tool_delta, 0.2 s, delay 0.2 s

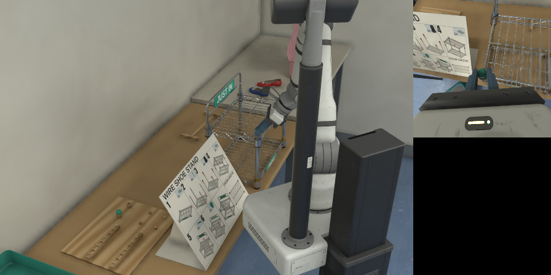R 164 929 1606, -62 78 11, 18 0 98, 19. Base. Camera 1196, -2 51 86, 100 3 0

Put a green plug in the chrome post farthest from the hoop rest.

R500500500500500500519
